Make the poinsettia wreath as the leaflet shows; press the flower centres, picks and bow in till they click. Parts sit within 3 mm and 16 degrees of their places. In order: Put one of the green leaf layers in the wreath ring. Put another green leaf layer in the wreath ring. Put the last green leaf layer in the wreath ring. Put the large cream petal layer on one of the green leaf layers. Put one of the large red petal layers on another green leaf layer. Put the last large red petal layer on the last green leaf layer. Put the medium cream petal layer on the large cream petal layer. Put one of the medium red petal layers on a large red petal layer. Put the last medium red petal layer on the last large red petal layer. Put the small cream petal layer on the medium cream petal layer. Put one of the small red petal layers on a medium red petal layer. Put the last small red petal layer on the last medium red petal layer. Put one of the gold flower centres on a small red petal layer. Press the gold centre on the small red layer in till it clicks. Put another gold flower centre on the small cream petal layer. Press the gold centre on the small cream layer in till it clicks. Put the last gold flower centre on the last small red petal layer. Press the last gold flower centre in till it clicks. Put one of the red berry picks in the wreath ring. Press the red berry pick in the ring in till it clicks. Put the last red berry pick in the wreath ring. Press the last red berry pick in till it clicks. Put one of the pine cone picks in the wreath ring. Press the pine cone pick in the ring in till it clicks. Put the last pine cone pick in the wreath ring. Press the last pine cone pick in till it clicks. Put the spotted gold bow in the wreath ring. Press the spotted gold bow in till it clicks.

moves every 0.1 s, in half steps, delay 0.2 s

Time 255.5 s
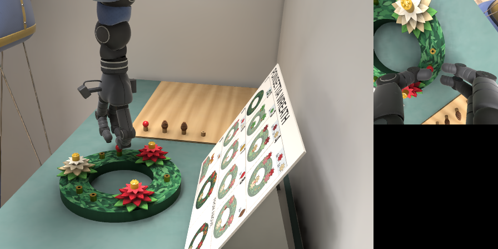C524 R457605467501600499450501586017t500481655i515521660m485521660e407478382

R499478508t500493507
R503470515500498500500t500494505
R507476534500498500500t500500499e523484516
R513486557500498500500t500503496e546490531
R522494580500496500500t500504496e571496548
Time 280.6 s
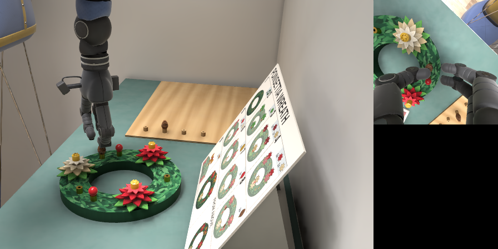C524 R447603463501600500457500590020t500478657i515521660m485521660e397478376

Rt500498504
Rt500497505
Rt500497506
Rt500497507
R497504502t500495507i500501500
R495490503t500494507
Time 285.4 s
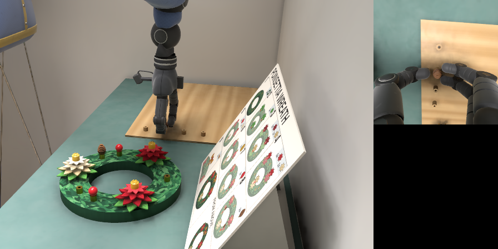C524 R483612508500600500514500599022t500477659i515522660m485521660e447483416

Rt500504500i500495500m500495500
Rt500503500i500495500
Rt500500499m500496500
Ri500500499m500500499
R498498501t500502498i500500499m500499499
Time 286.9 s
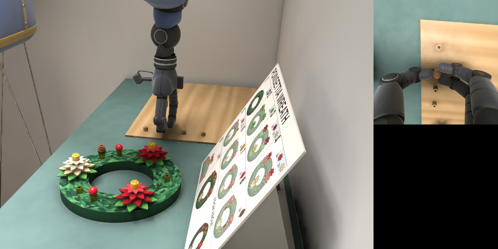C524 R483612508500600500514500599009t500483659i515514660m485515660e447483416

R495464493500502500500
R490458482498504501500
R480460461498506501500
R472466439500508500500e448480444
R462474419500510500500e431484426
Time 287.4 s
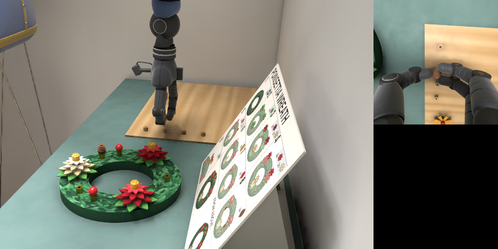C524 R482605506500600500516500599009t500483659i515514660m485515660e444479414

R457482408500510500500t500502498i500498499e420494422
R455490405500510500500t500503498m500497499e414500423
R454496403498510501500i500497499e410506424
R455494405498510501500i500498499e405510427
R455496405498510501500t500502499e404508433
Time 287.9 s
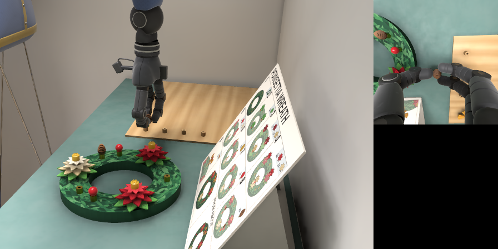C524 R472599483501600501524499597009t500483658i515514660m485515660e424476394

R455498405498510501500e398510435
R457496403498510501500e394510440
R454498403498510501500e390516445
R455496402498510501500e393512453
R457500403497510500500e395512459
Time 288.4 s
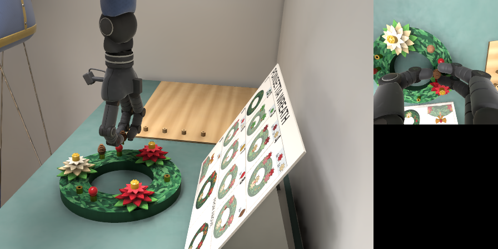C524 R460599456500600501533499594008t500483658i515513660m485514660e397478376

R456502406497510500500e394518464
R460504418498510501500e407520472
R466504431498508501500e422518479
R477506450498506501500e446510486
R484510467
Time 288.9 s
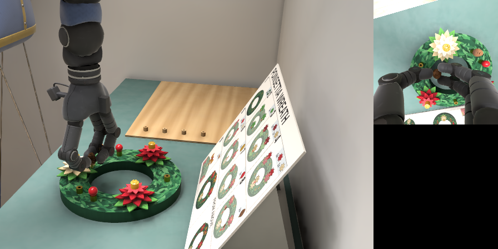C524 R448600430500600500542500591008t500483658i515513660m485514660e368482366

R492510486497502500500
R496510498
R497506502
R497502502
R497500502
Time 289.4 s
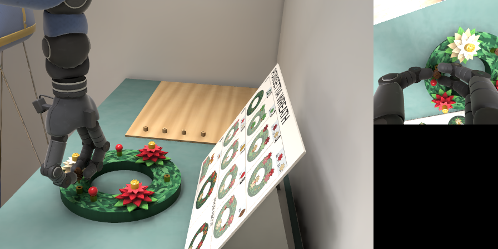C524 R444603421500600500545500589008t500483658i515513660m485514660e360484364

hold
R500498503
hold
hold
hold
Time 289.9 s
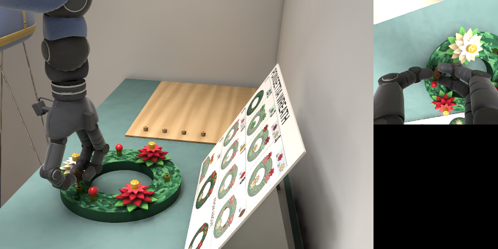C524 R444604421500600499545500589008t500483658i515513660m485514660e360484364

hold
hold
R498496504
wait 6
R498498501
R498502501502500499500
R498504501
R498502501
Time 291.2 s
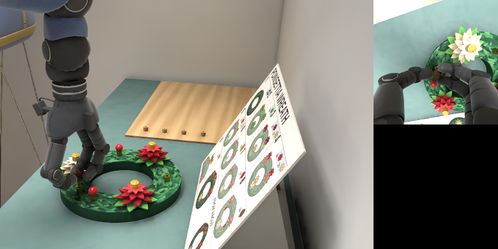C524 R444604421500600500545500589008t500483658i515513660m485514660e360484364

R500502503
R498502504
R497502502
R498496501
Rt500502500i500498499
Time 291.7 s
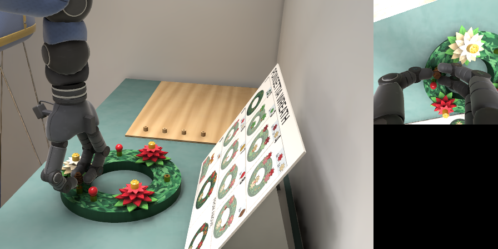C524 R444606422500600500545500589008t500483658i515513660m485514660e360485364

hold
hold
Rt500503499m500497499
hold
hold
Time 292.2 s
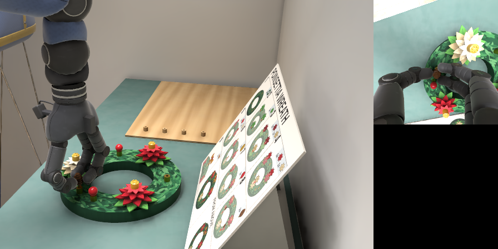C524 R444606421501600500545500589009t500482659i515513660m485514660e359485364

R498494504
R498492504
hold
R501496504
R501500504
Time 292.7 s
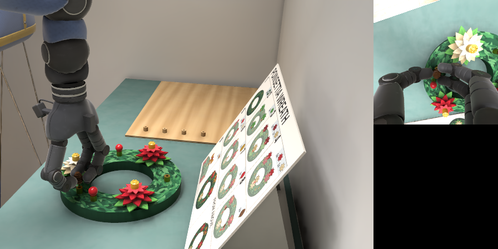C524 R444605422501600500545500589008t500483659i515513660m485514660e359485364

hold
R497502502
R497502502
R498496501
hold
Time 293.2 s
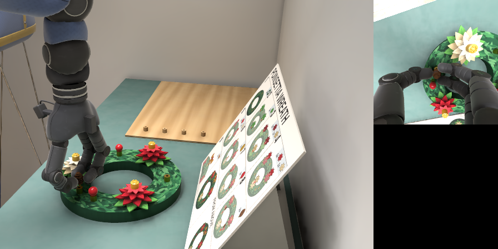C524 R444606422501600500545500589008t500483659i515513660m485514660e360485364

hold
R498498504t500503498
hold
hold
hold
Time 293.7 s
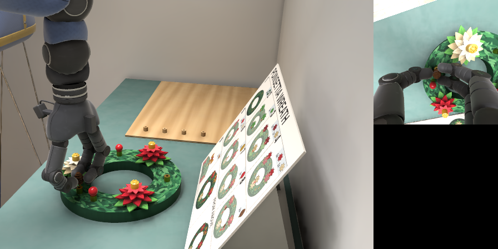C524 R444606422501600500545500589008t500483659i515513660m485514660e360485364

R498496501
R498492501
R497492502
R494494502i500499500
R494498502
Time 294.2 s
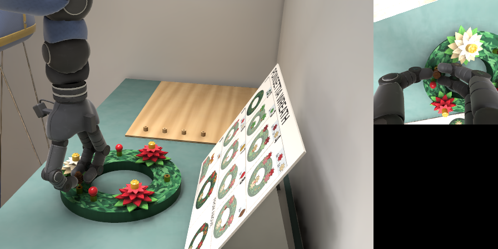C524 R444605422501600500545500589008t500483659i515513660m485514660e360485364

R497500502
R500502503
R500502503
R497502502
R497502502
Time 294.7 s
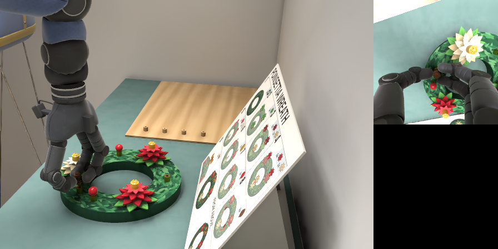C524 R444606422500600500545500589008t500483659i515513660m485514660e359485364

R498504501
R498504501
R498502501
hold
R497496502i500498499m500497498
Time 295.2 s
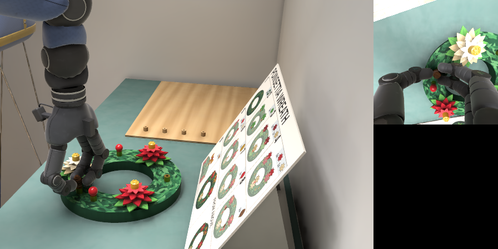C524 R443607422500600500545500589008t500483659i515513660m485514660e360485364

hold
hold
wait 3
Rt500502499m500498499
Rt500501500i500499500m500499500
Rt500499500i500501500m500501500
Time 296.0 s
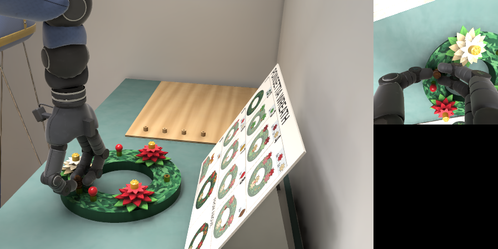C524 R443607422500600500545500589008t500483659i515513660m485514659e360485364

Rt500497500i500503500m500502500
Rt500496500i500504500m500503500
Rt500495500i500506500m500504500
Rt500497500m500504500
Rm500504500
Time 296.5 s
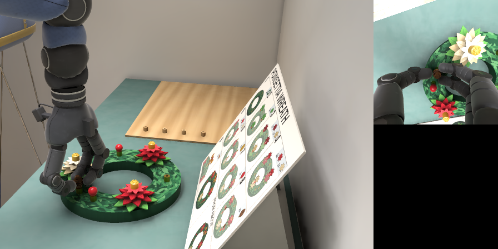C524 R443607422500600500545500589013t500480659i515516660m485517660e360485364

Rm500502500
hold
Rm500499500
hold
R500492503
R500484503t500501500
R500476503
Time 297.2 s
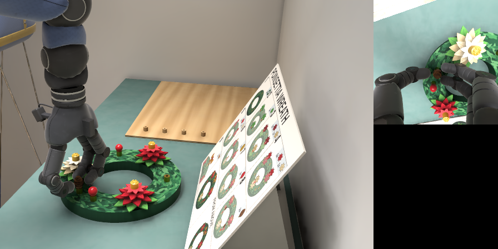C524 R443607422500600500545500589021t500477659i515520660m485521660e360485364

R500470507
R504470512
R509482520
R513496525
R508508519
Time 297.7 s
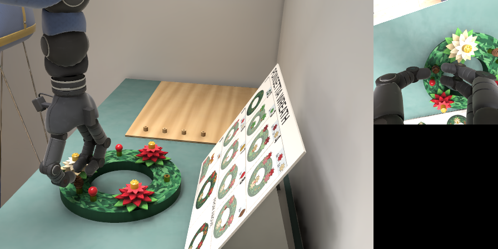C524 R444602423501600500545499589020t500478659i515520660m485520660e359484364

R503516508
R496516501
R496516501t500498502
hold
Rt500497505
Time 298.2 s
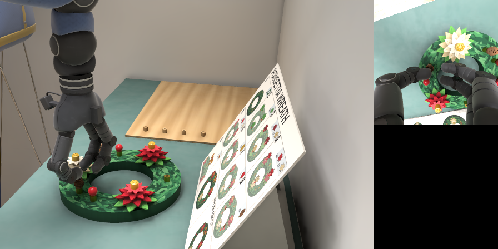C524 R446603426500600500545500589018t500480656i515520660m485520660e364484365

Rt500497506
Rt500496507
R498508504t500489507i500506500m500506500
R498494504t500480507i500513500m500513500
R499482506503498500500t500477507
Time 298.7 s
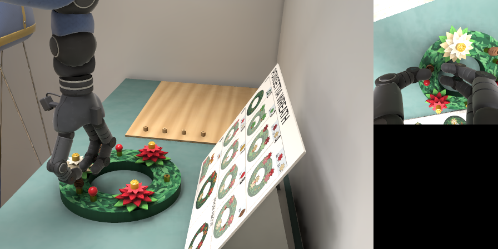C524 R446603426500600499546500589018t500480655i515521660m485520660e364484365

R507472510501492502500t500479505
R518468522500486500500t500497499
R536470541500480500500t500506497e551480513
R552478554500474500500t500508497e573474520
R567484563500470500500t500505498
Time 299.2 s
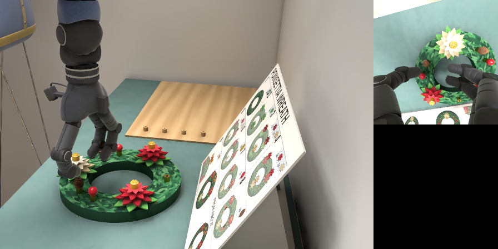C524 R449598429500600500538500592053t500458661i515533660m485533660e367483365

R572488571500466500500
R575492575500466500500
R575496575502466499500
R573496573502464499500e589488547
R571496573500464497500e588486553
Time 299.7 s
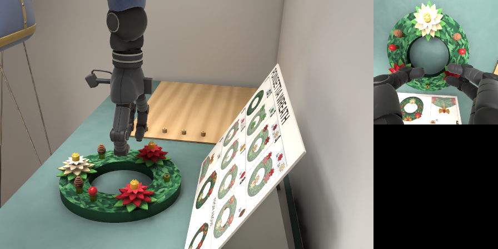C524 R469595447499600500509500600046t500465659i515533660m485533660e393477374

R575496575500464497500e590492559
R573496573500466500500e586494559
R575498575500466500500e584496563
R575496575500466497500e576496564
R573496573500466497500e570496565
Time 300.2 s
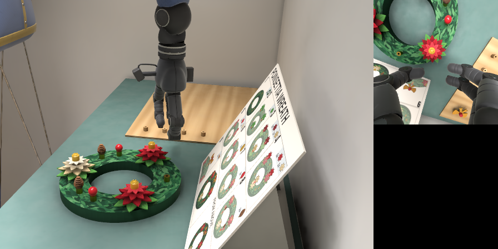C524 R490595466499600500475500597046t500465659i515533660m485533660e419473390

R572496571500466497500e568496569
R573496573500464497500
R575496575500464497500
R575500575499466498500
R573500573499466498500
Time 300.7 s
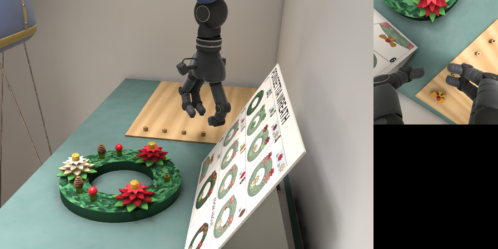C524 R511595486500600500444499583046t500465659i515533660m485533660e440471410

R572506571500466497500e557502585
R567510568500468497500
R557516557500472497500
R544522545499476498500
R526524526499484498500
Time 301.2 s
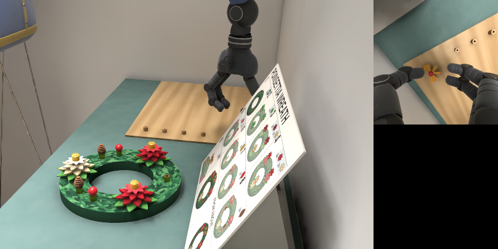C524 R532597505499600500421499561046t500465659i515533660m485533660e457471433

R510522515500490497500
R502516506
R498510501
R498506501
R497502502500500500500
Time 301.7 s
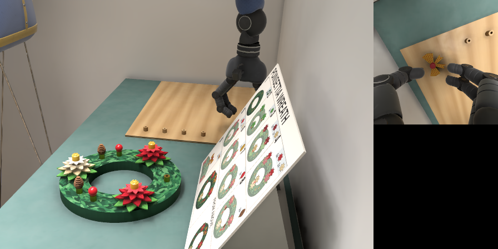C524 R537603510500600500415500552046t500465659i515533660m485533660e462475442

R498500504
hold
hold
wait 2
R497514502
R498530504
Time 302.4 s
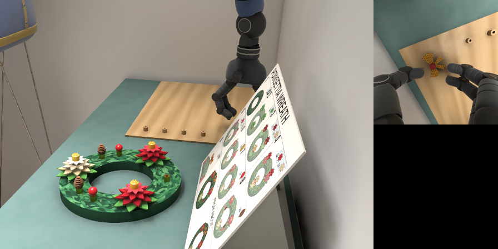C524 R537604510500600500415500552046t500465659i515533660m485533660e462476442

R498536504500502500500
R498530501
R496520501
R497506502
hold
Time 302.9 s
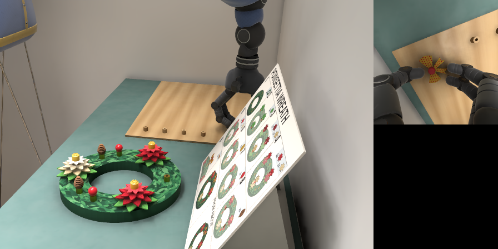C524 R537612510499600500415499553046t500465659i515533660m485533660e463481443

R498498501
hold
hold
Rt500503500i500495500m500496500
Rt500511500i500488500m500488500
Ri500488500m500488500
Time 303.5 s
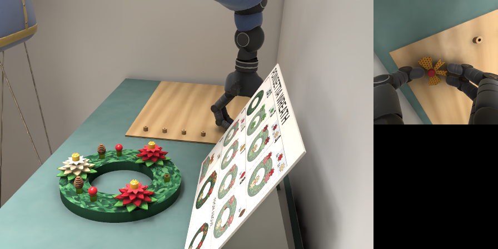C524 R537613510500600500415500553046t500465659i515533660m485533660e463482443

Rt500512500i500487500m500488500
Rt500498500i500494500m500495500
Ri500499499m500499500
Rt500498498i500498497m500499498
Rt500503498i500498498m500498499
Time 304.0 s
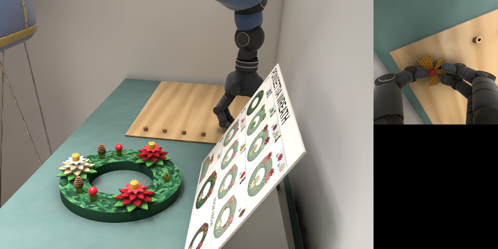C524 R537613510500600500415500553025t500473659i515521662m485521661e463482443

Rt500503499i500497499m500498499
Rt500504499i500495499m500496499
hold
Rm500496499
Ri500495498
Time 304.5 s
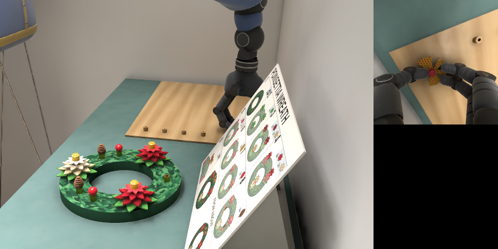C524 R537613510500600500415500553024t500473658i515520660m485520660e463482443

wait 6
R498496501
hold
R498494501
hold
R498494501
R498494501e503494508
R498494501e503494508
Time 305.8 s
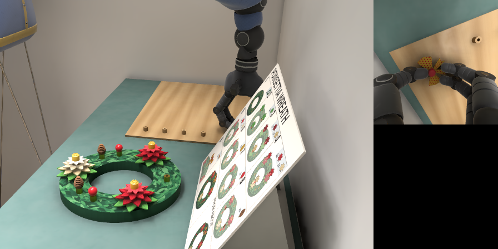C524 R537613510500600500415500553024t500473658i515520661m485519660e463482443

Re501504502
hold
hold
R498494501
R498490501
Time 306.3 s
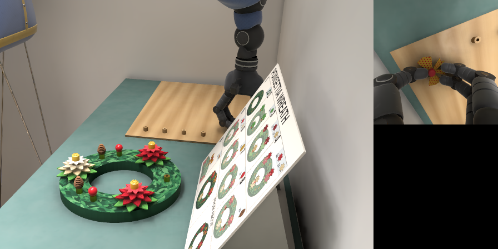C524 R537612510500600500415500553023t500473658i515520661m485519660e463480443

R498482501
R498474501
R494464499
R487456495
R473454482500498500500
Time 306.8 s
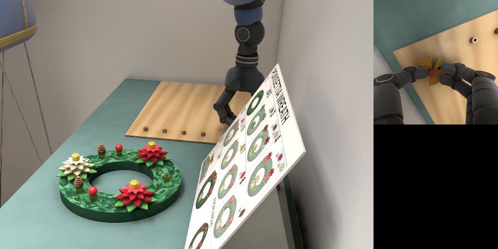C524 R537609510500600500415500553023t500473658i515519661m485519660e463479443

R460456472
R451468461
R445476456e466482445
R444484451
R447486452
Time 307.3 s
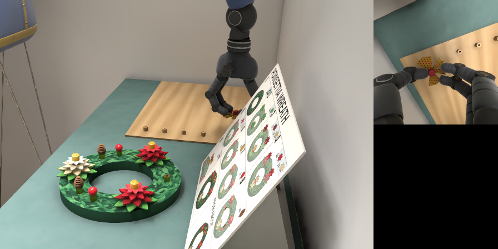C524 R529599503501600500415500552023t500473658i515519661m485519660e456472432

R447490449498498501500
R449494448
R450498447501498502500
R451498444e455496446
R453496443e455494451
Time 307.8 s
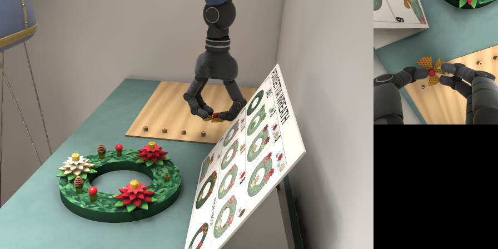C524 R514596489501600500414501551023t500473658i515519661m485519660e445469416

R456496441
R456498438
R458498437498498501500
R461498437
R463498438t500503500i500495497
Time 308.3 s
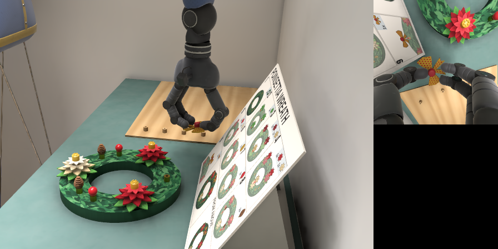C524 R502596473501600501414500551023t500473658i515519661m485519660e431468401

R465498437e448502458
R467500435e447498459
R470502433
R473506434498498501500
R475510437
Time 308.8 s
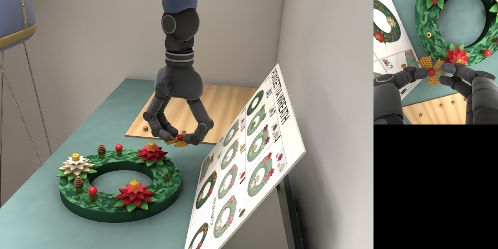C524 R492597454500600500414500550023t500473659i515519660m485519660e416468389

R478514445
R484518460
R491520480
R495516493
R498510501
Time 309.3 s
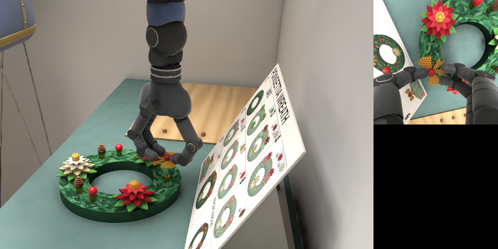C524 R486601438500600500413500549023t500473659i515519660m485519660e405472381

R500504503
R498500501
R498498501e499498498
R497498502e499500498
Re499504498
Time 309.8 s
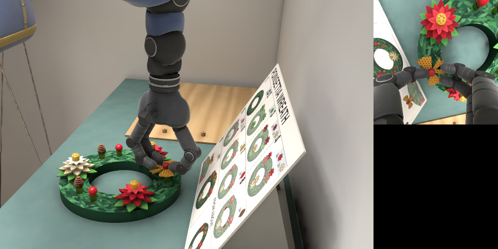C524 R485604437500600500413500549023t500473659i515519660m485519660e405473381

hold
hold
hold
R500500503
R500502507500504500500
R501504509
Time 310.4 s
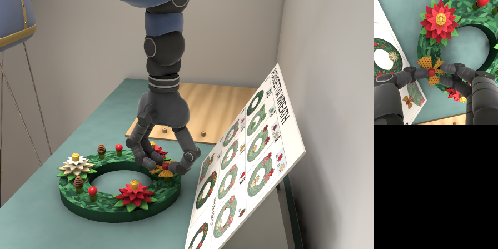C524 R485604437500600500413500549023t500473659i515519660m485519660e405473381

R499504506500502500500
R500502503
R498502501
R497502502
R497502502
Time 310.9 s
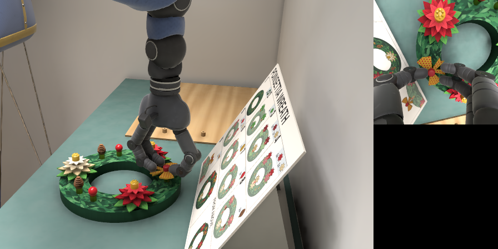C524 R486606438500600500414500551023t500473659i515519660m485519660e406474381

R500496503
R500492503
hold
Rt500505498i500495499
hold
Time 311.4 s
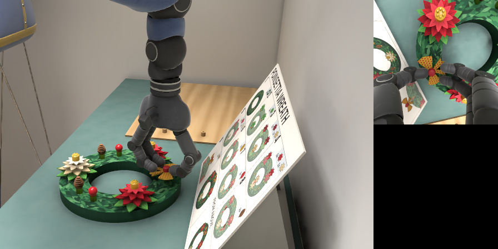C524 R486606438500600500414500551022t500473659i515518660m485518660e406474381

hold
Rt500503499i500496498m500497500
R497494502
R497492502
R495494503
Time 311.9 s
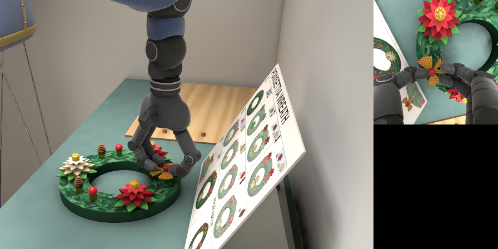C524 R486606438500600500414500551022t500474659i515518660m485519660e406474381

hold
R498500504
R500502503
R498502501
R497502502
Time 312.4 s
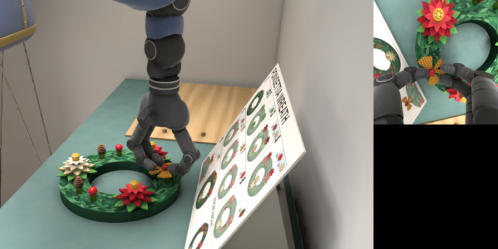C524 R485606438500600500414500551022t500474659i515518660m485518661e406474381

R497502502
R498496501m500497498
Rt500504499
hold
hold
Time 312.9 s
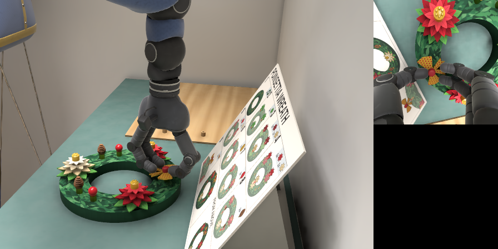C524 R486607438500600500414500551022t500474659i515518660m485518661e406475381

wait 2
R497496502t500503499m500498499
R497492502
R497490502
R498492501
R499496498
hold
